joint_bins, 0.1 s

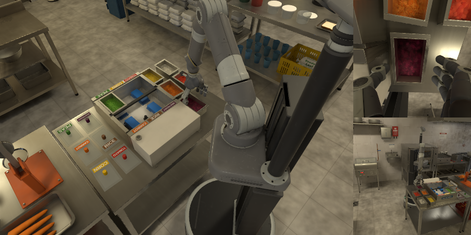R joints 59 46 -1 109 -7 29 57, 314 -444 903, -1 -1 -100, -57 -82 1, 112, tips 0 -69 176, 30 67 178, 0 67 178, -30 67 178. Torso joints 891. Base. Camera 144 606 1929, 18 -64 -75, -98 -21 -5

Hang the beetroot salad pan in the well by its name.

128 130 129 128 127 125 131 187 128 128 128 128 128 128 128 128 128 128 128 128 127 128 128 128
